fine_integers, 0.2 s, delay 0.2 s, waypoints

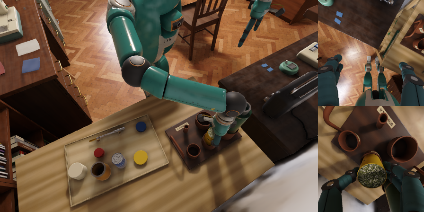R 593 -332 104, 1 1 -100, -42 91 0, 49, tips 0 -33 145, 12 33 147, -12 33 147. L 490 81 292, 0 -1 -100, 0 -100 1, 126, tips 0 75 145, 12 -74 147, -12 -74 147. Base. Camera 588 -661 742, -35 41 -84, 79 61 -3
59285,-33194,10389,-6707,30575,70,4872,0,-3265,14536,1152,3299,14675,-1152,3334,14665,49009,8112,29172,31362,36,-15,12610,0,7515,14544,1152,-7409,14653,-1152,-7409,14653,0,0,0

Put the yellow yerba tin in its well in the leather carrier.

59280,-33267,10291,-6571,30669,92,5931,0,-3900,14538,1152,3896,14677,-1152,3941,14667,49022,8100,29189,31362,36,-12,12610,0,7515,14544,1152,-7410,14652,-1151,-7410,14652,24,19,1
